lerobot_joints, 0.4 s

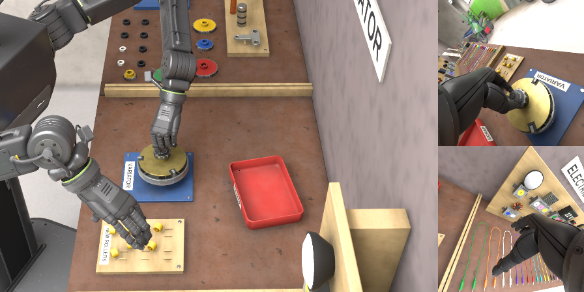R joints 140 54 -119 90 98 -72 32, 560 -308 342, 0 0 -100, 100 0 0, 81, tips 13 -10 103, 18 89 104, 3 90 105, -11 90 102, -24 88 86. L joints 119 50 -125 118 123 -40 -39, 423 106 113, 0 3 -100, -6 100 3, 5, tips 12 -28 104, 13 -54 105, 6 -37 55, -8 -34 50, -18 -33 45. Torso joints 634. Base. Camera 980 -905 1235, -27 66 -70, 92 39 1
{"right_j1.pos": 140.4, "right_j2.pos": 54.1, "right_j3.pos": -119.3, "right_j4.pos": 89.8, "right_j5.pos": 98.3, "right_j6.pos": -71.8, "right_j7.pos": 32.4, "right_grip.pos": 100, "right_thumb_x.pos": 12.5, "right_thumb_y.pos": -10.4, "right_thumb_z.pos": 103.3, "right_index_x.pos": 17.7, "right_index_y.pos": 89.0, "right_index_z.pos": 104.3, "right_middle_x.pos": 3.3, "right_middle_y.pos": 89.6, "right_middle_z.pos": 105.3, "right_ring_x.pos": -10.5, "right_ring_y.pos": 89.9, "right_ring_z.pos": 102.2, "right_little_x.pos": -23.7, "right_little_y.pos": 87.8, "right_little_z.pos": 85.8, "left_j1.pos": 118.6, "left_j2.pos": 49.6, "left_j3.pos": -125.1, "left_j4.pos": 118.2, "left_j5.pos": 123.0, "left_j6.pos": -40.0, "left_j7.pos": -38.5, "left_grip.pos": 6, "left_thumb_x.pos": 12.4, "left_thumb_y.pos": -27.6, "left_thumb_z.pos": 103.8, "left_index_x.pos": 12.6, "left_index_y.pos": -54.0, "left_index_z.pos": 105.0, "left_middle_x.pos": 5.7, "left_middle_y.pos": -36.6, "left_middle_z.pos": 54.9, "left_ring_x.pos": -8.0, "left_ring_y.pos": -33.8, "left_ring_z.pos": 49.8, "left_little_x.pos": -17.7, "left_little_y.pos": -33.3, "left_little_z.pos": 44.6, "t1.pos": 633.6, "forward.pos": 0.0, "left.pos": 0.0, "turn_left.pos": 0.0}

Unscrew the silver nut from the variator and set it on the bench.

{"right_j1.pos": 140.4, "right_j2.pos": 54.0, "right_j3.pos": -119.3, "right_j4.pos": 89.7, "right_j5.pos": 98.3, "right_j6.pos": -71.8, "right_j7.pos": 32.4, "right_grip.pos": 100, "right_thumb_x.pos": 12.5, "right_thumb_y.pos": -10.3, "right_thumb_z.pos": 103.3, "right_index_x.pos": 17.8, "right_index_y.pos": 89.0, "right_index_z.pos": 104.3, "right_middle_x.pos": 3.3, "right_middle_y.pos": 89.6, "right_middle_z.pos": 105.3, "right_ring_x.pos": -10.6, "right_ring_y.pos": 89.9, "right_ring_z.pos": 102.2, "right_little_x.pos": -23.7, "right_little_y.pos": 87.8, "right_little_z.pos": 85.8, "left_j1.pos": 123.1, "left_j2.pos": 49.9, "left_j3.pos": -127.1, "left_j4.pos": 134.9, "left_j5.pos": 64.4, "left_j6.pos": -44.1, "left_j7.pos": 58.8, "left_grip.pos": 0, "left_thumb_x.pos": 14.4, "left_thumb_y.pos": -40.5, "left_thumb_z.pos": 99.8, "left_index_x.pos": 14.6, "left_index_y.pos": -38.5, "left_index_z.pos": 100.2, "left_middle_x.pos": 5.7, "left_middle_y.pos": -37.6, "left_middle_z.pos": 53.1, "left_ring_x.pos": -7.9, "left_ring_y.pos": -34.8, "left_ring_z.pos": 48.1, "left_little_x.pos": -17.6, "left_little_y.pos": -34.0, "left_little_z.pos": 43.6, "t1.pos": 633.2, "forward.pos": 0.1, "left.pos": 0.0, "turn_left.pos": 0.0}
